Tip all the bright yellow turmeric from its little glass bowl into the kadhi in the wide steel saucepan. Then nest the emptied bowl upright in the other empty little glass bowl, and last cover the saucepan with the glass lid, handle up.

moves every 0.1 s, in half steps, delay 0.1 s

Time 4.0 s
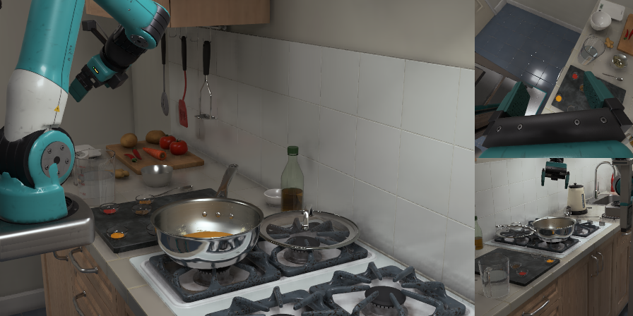C517 R414566614438563547548484586094e428495535

hold
R501508503498504499500
R504522508496508499500
R508546513493516500500
R512570518491526499476
R513590516489534498500
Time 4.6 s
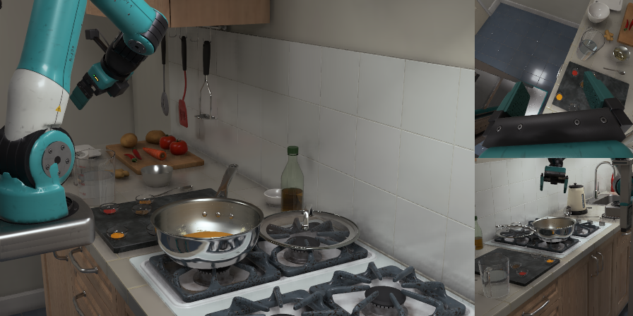C517 R416574617443565549556487582084e428495537

R518604512487540498500
R521610505487542498500
R521612497488544499500
R518610488492544502500
R518612481492546502500
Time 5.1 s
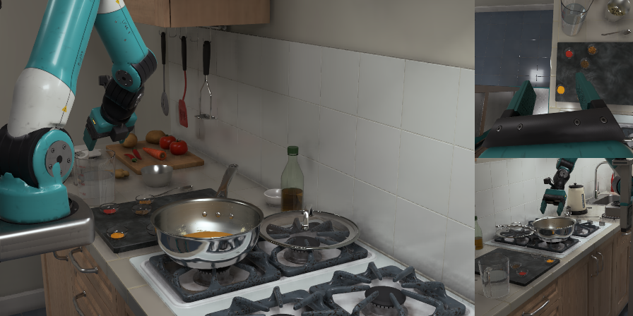C517 R420602618463571560582495557070e432501549

R518610474494546501500
R516608472496544502500
R515610471496544502500
R512608479499544502500
R510598490501540503500
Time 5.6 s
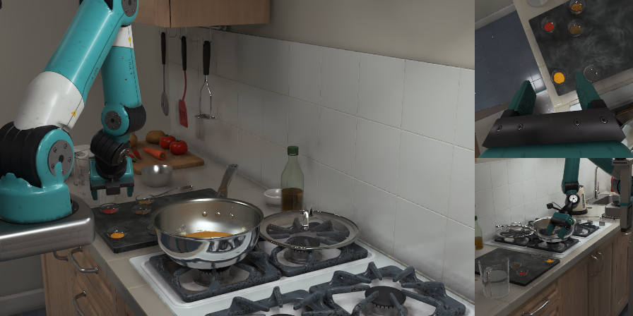C517 R424629612485574566597499523070e437516569

R507586500501532503500
R504562505502518501500
R502540508500508500500
R501520506
hold
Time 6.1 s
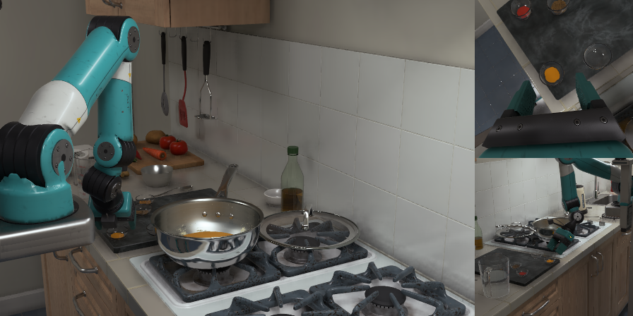C517 R426649612500573568600500499070e435536585

hold
hold
hold
R497502515500498500497
R494506530500498500497
R493512539
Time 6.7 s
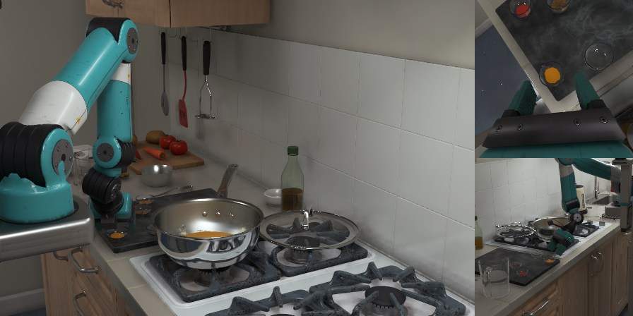C517 R426650612500573568600500500069e434537586

R494518537500498500500
R495522528
R497522515
R500514507
hold
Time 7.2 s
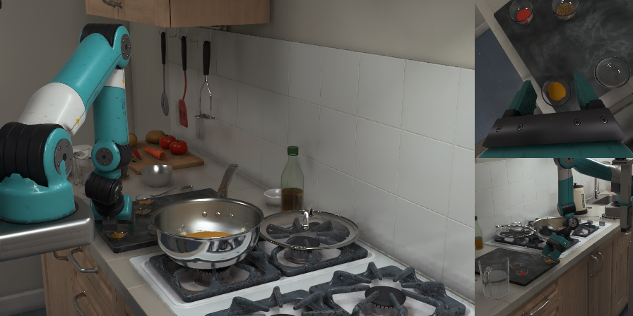C517 R424655621499573568600500501067e430541589

R500498500
R500498500500500500481
hold
R500500500
hold
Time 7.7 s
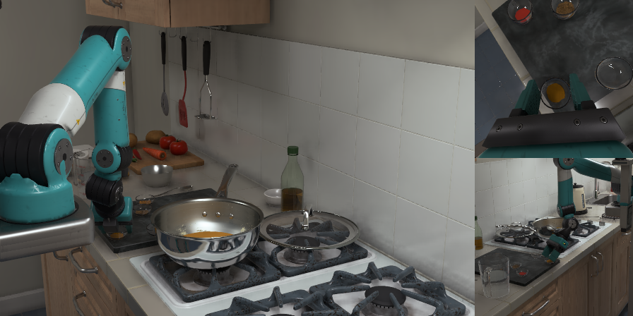C517 R425655622499573568600500501052e430541589

R500500500500500500496
hold
hold
R501482498
R504460498
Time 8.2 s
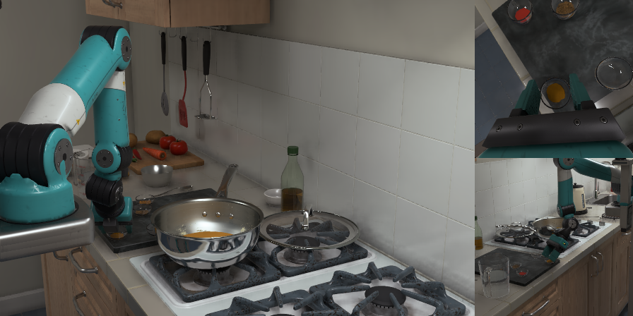C517 R425655622499573568600500501052e430541589

R513436492
R523418484
R536410472
R548410465
R559416460500498500500
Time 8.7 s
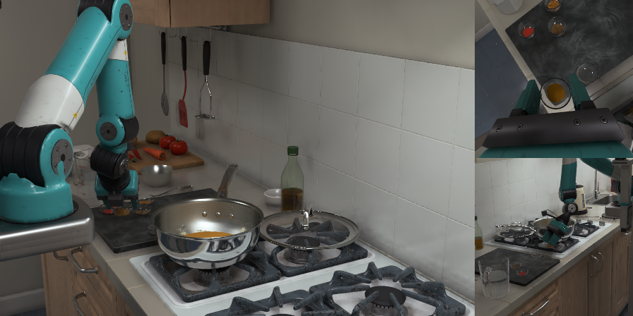C517 R431635617499573568600500501052e434524578

R564426456
R571436452
R577442448497498498500
R580450443487498494500
R581458441478500493500
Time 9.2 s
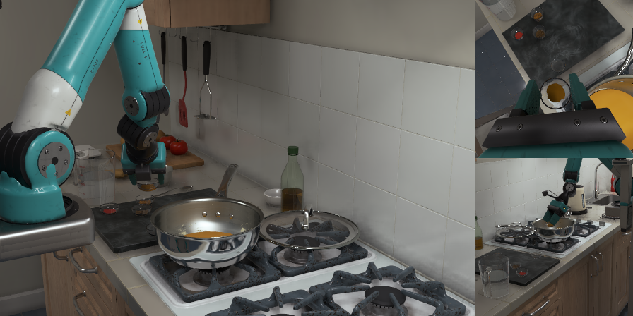C517 R449617604499575566600499503052e444507553

R586464438475500490500
R590472435475500490500
R589480437475500490500
R589486437475500490500
R585492439475500490500
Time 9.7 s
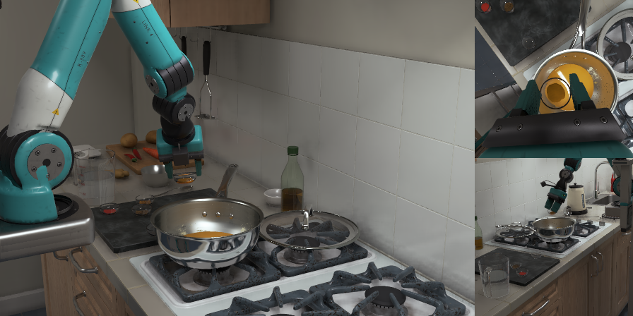C517 R472609587505587549600492505052e443499535

R580496443478500490500
R560498458484500492500
R540500474491500496500
R522502486494500498500
R517502490494500498500
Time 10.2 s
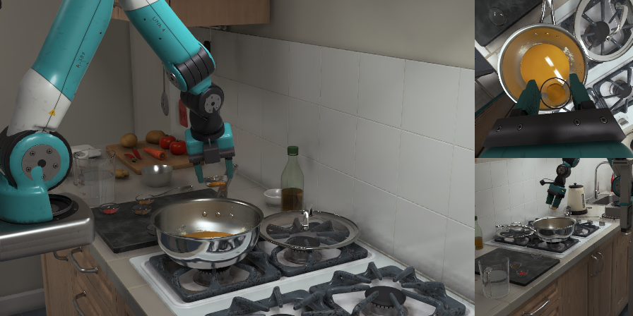C517 R488608575510593536599486507052e446499531

R509500494497500498500
hold
hold
hold
hold
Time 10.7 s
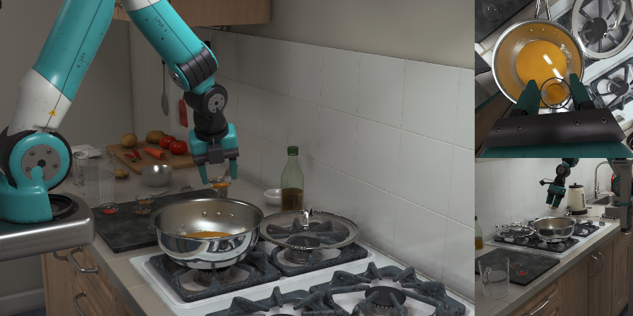C517 R490608574511593534599485507052e446499531

hold
hold
R499500502494498498500
R501498503487494494500
R499496504478490490500
R499494504470488487500
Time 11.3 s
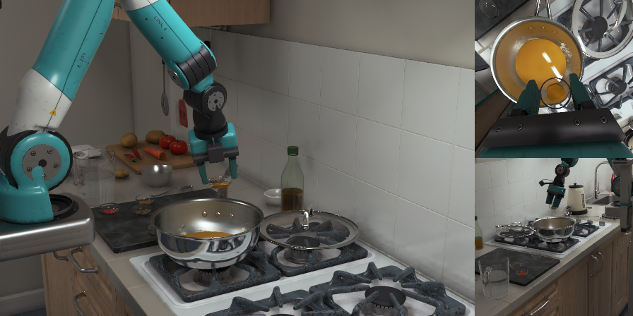C517 R490608574513595530598484509052e445499532

R499494504470486484500
R498494503468486483500
R498494503469486481500
R498494506469486481500
R498496503469486481500
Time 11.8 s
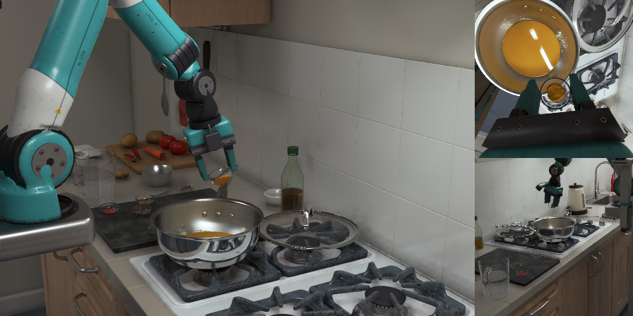C517 R489606576524597505593475528052e440499539

R498496506470484480500
R498496503471484478500
R497496505471486478500
R497498505470486477500
R497498505473486476500
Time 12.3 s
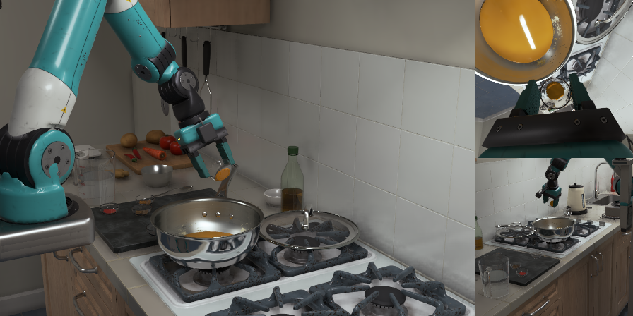C517 R489605577543589484582469548052e435502549

R496498502474486475500
R496498502474486475500
R495498504474484475500
R495498504475484473500
R496498502478486473500
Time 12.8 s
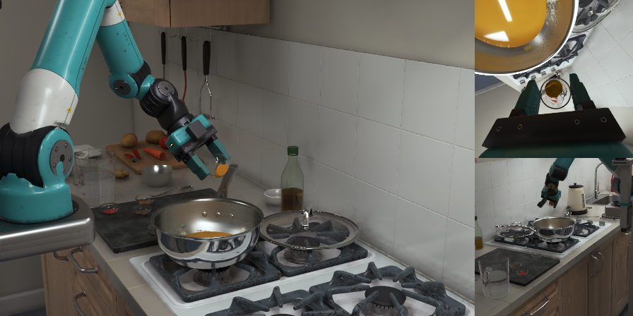C517 R488605578564571471567466566052e430508562

R498500503478486473500
R496498502479486471500
R495500504477484470500
R496500502479486471500
R497500501481486470500
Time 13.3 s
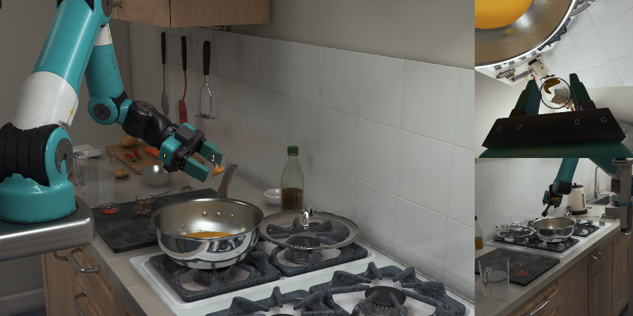C517 R487604578584545469547467582052e424518575

R494500501483486472500
R494500501485486473500
R497500501489492480500
R500500500492494487500
R500500500
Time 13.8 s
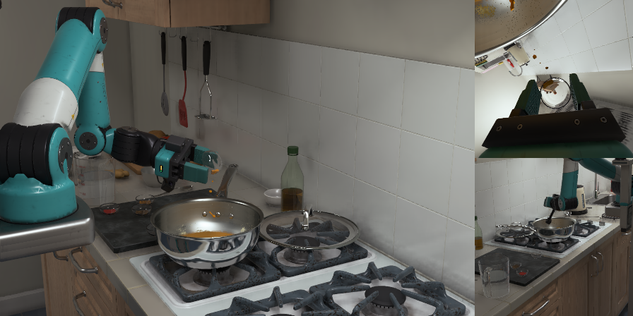C517 R486604579595520475531470590052e419532586

hold
hold
hold
hold
hold
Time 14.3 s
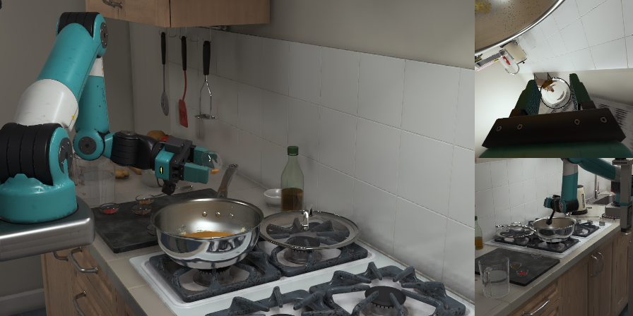C517 R486604579596516476528471592052e419534587

R475496512498500496500
R460494519497500493500
R496494502
R540498481
R511500495
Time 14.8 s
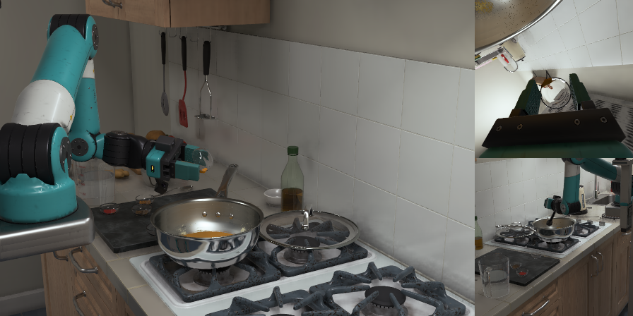C517 R482603580596513476527471592052e415535588

R466500518
R482500509
R527502485
R532500481
hold
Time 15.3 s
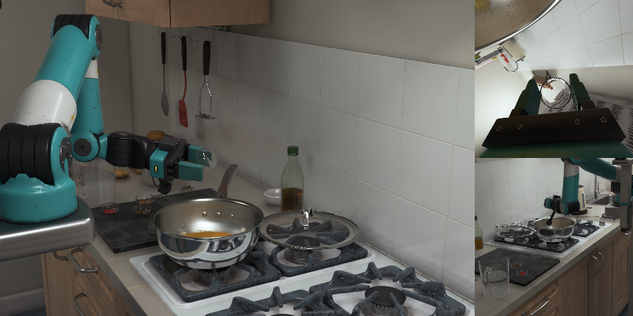C517 R483603580596513476527471592052e417535588

R500500500
hold
R500500500
hold
hold
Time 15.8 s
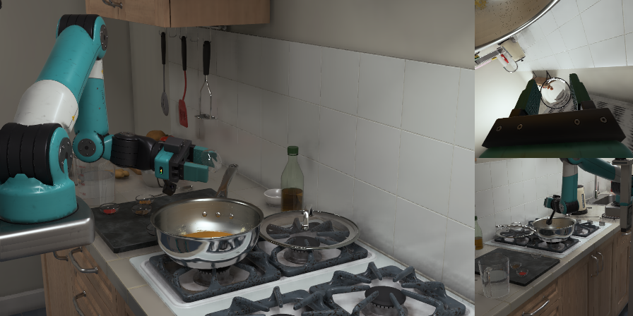C517 R486604579596513476527471592052e419535588

R496500502503502507500
R492502504507504512500
R487504508512508518500
R481506514515512525500
R472508520521516533500
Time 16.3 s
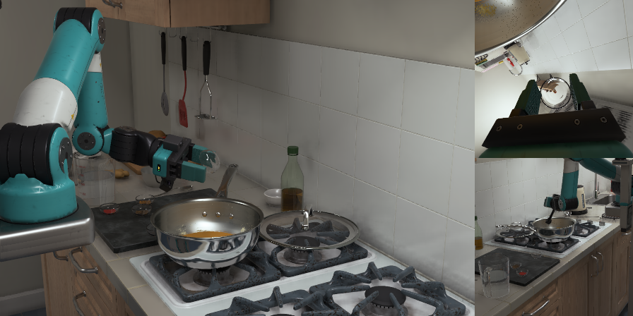C517 R484604580594522474532469590052e418530585

R464512524525520541500
R459516528531522543500
R458518530534524543500
R458518530535524541500
R461518529536522539500
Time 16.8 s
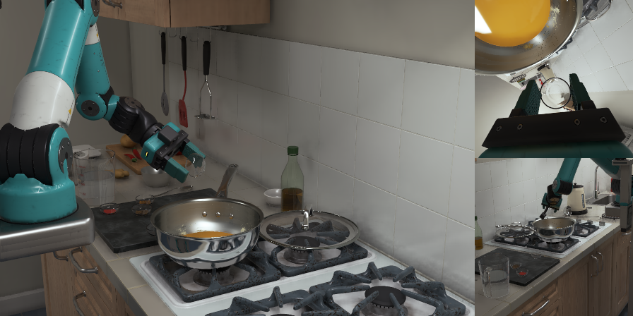C517 R475608586574559468559465573052e419516574

R460518531539522539500
R460520531540524537500
R460520531541524535500
R461522532542522534500
R461522532545522530500
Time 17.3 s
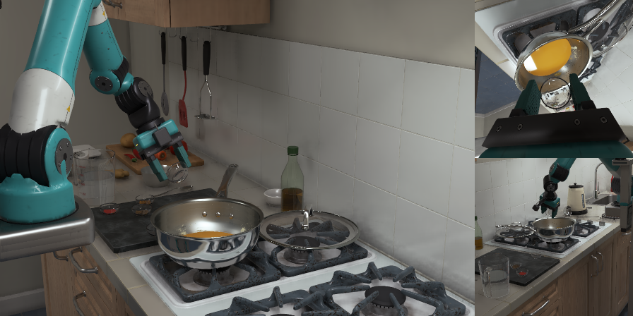C517 R464613594543589483583469546052e423507563

R463524533546524529500
R464524531547524527500
R467526531548524525500
R470528530550524522500
R473530530551524520500
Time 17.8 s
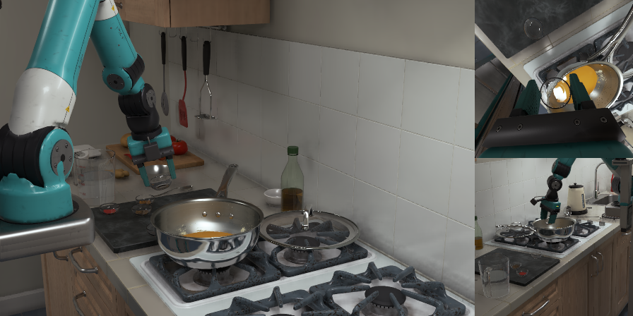C517 R454619603518597517597479515052e429504557

R475532526551522518500
R476534525552522516500
R481534521550522515500
R487534515545520512500
R494530508532514507500
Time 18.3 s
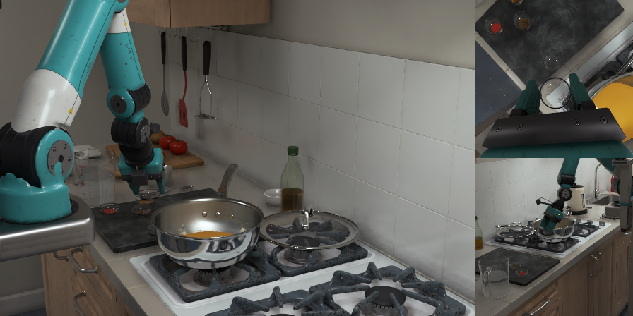C517 R447627611511582556599495488052e436511564

R499526502515508503500
R501516498
hold
hold
hold
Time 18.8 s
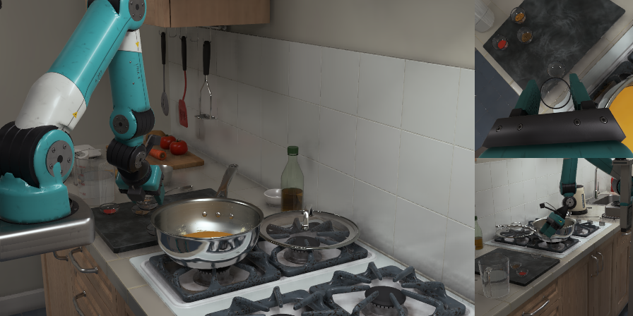C517 R446632612513573567598500481052e441519570

hold
R503510524
R509520547
R511534556
R509544547
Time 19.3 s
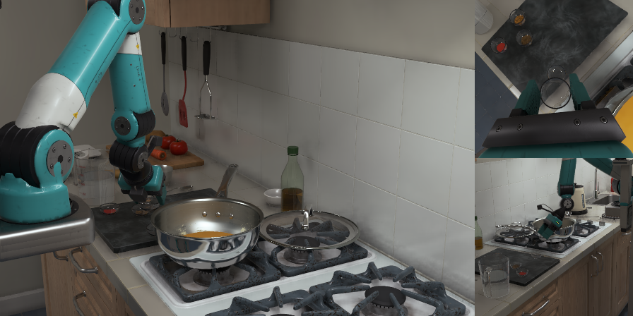C517 R447635617513573567598500481052e441521573

R507554539
R507554529
R503546517
R500538507
R499526502
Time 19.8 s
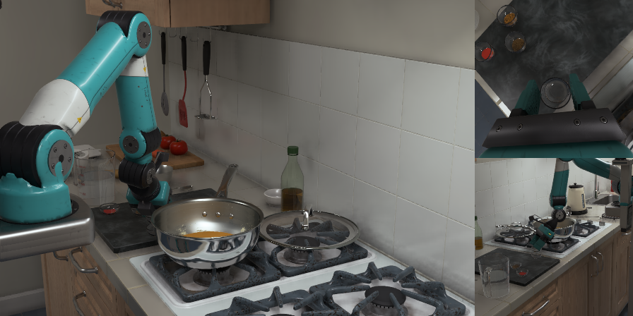C517 R449648626513573567598500481052e442534582

R500522500
R500512500
hold
hold
R501500498500500500514
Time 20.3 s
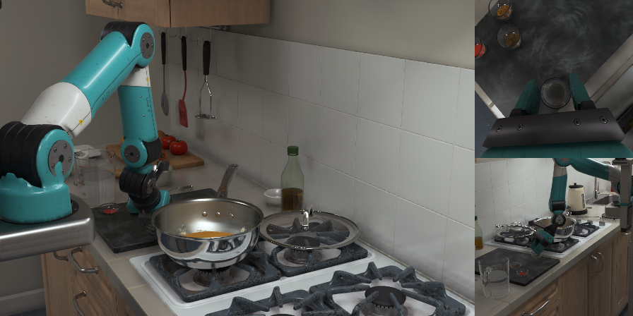C517 R449653627513573567598500481052e443539584

hold
hold
hold
hold
hold
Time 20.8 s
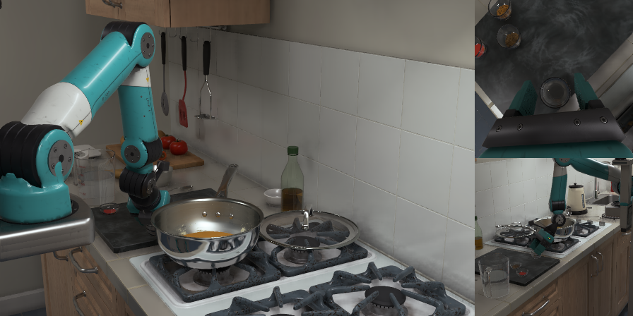C517 R450653627513573567598500481066e443539584

R500470500
R500438500
R507412497
R518402495
R531394490501502498500
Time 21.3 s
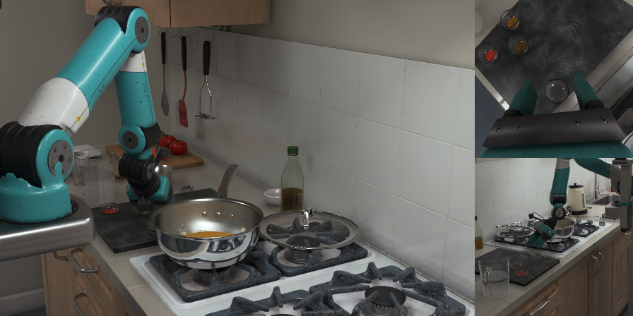C517 R450641626513573567598500481066e441528578

R542398488
R555406484502502501500
R565412479502502501484
R576420477
R585430475
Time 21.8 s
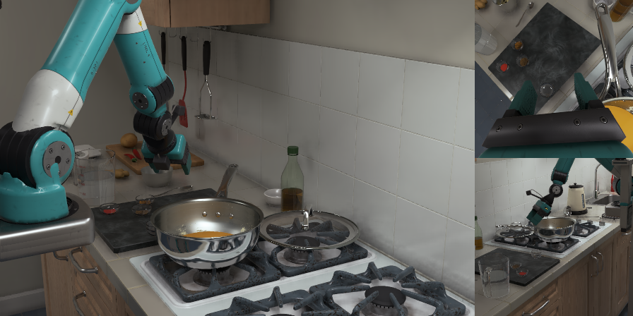C517 R462615622514572568598500479063e441509557

R593444474501502498500
R600450471
R602462471502502501500
R603472469502502501500
R606484468
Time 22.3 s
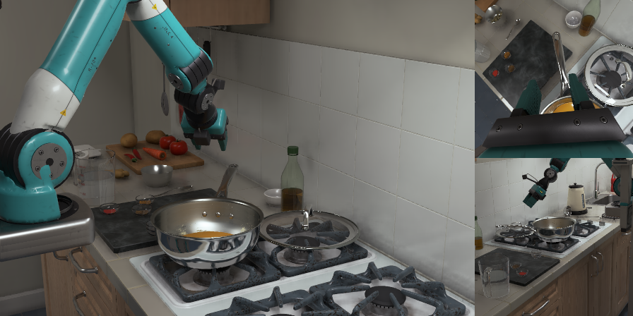C517 R488600615515572568598500478050e449504543

R609494468501502498500
R607508471
R606518473503502499500
R605534474
R599546475
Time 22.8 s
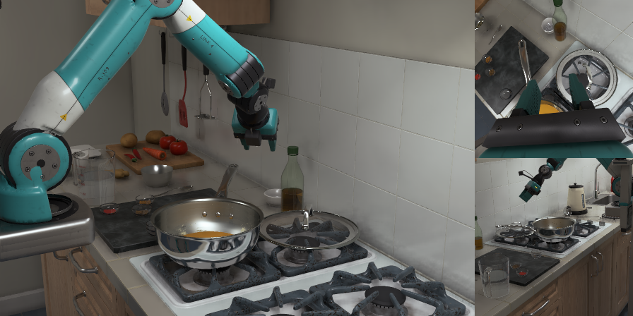C517 R516599607516571569597500477050e464512538

R588564480501502498500
R578578485501504498500
R555584494
R534582499
R519562501
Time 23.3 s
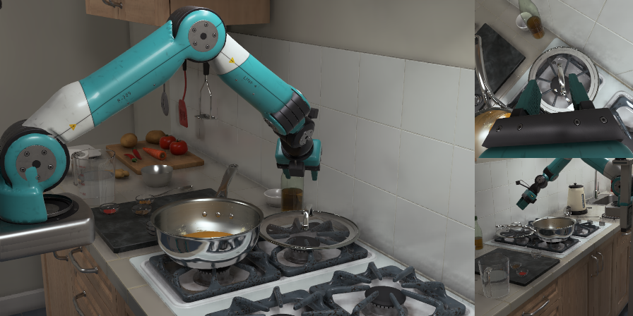C517 R538617602517570569597500475050e482531538

R509538501
R502526501
R501520503
R501510503
hold
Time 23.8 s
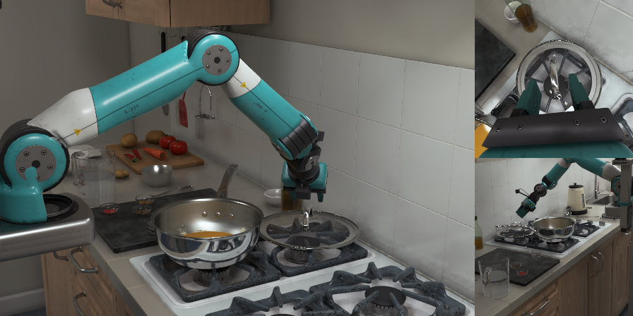C517 R541628602518570569597500475050e487540539

hold
hold
hold
R501512513500500500490
R504524527
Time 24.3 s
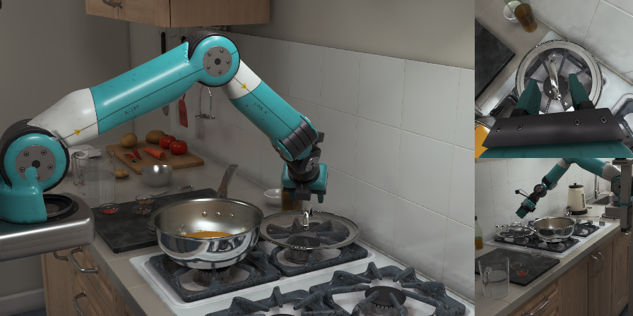C517 R541629603518570569597500475050e487541539

R505534535
R505534532
R505534525
R503530517
R502516508
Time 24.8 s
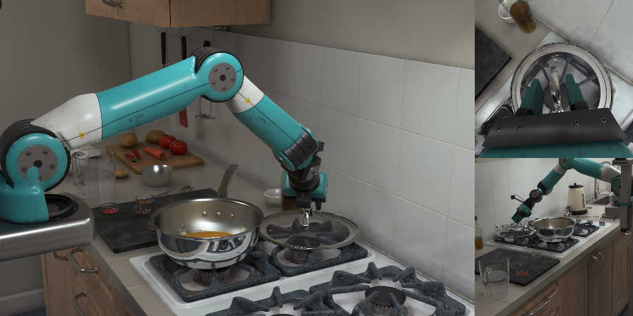C517 R542636610518570569597500475040e489549545

hold
hold
R500500500500500500460
hold
hold
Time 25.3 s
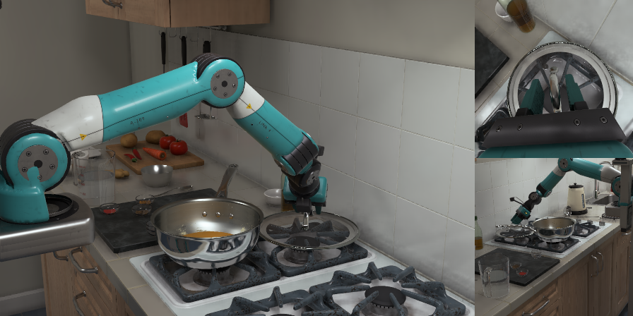C517 R543639611518570569597500475039e489551545

hold
hold
hold
R500476500
R498448499
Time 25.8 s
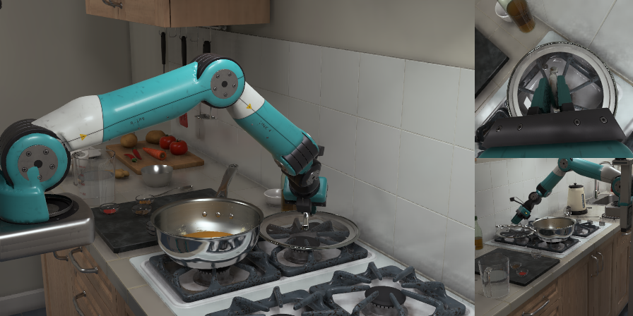C517 R543639611518570569597500475015e489551545

R498414499
R493396495
R474396485
R449412472
R428436460
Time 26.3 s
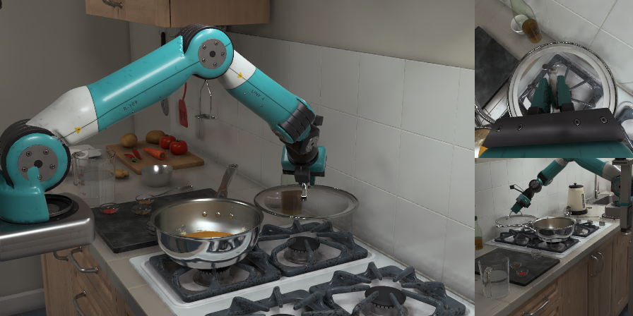C517 R540618610518571569597500475015e483535542

R413458453
R405476447
R404484449
R403492446
R403496446
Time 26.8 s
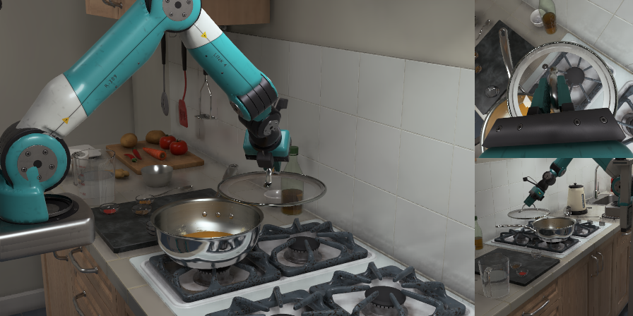C517 R517608597518570569597499475015e469515535

R405502447
R404504449
R407512451
R418518456
R444522469
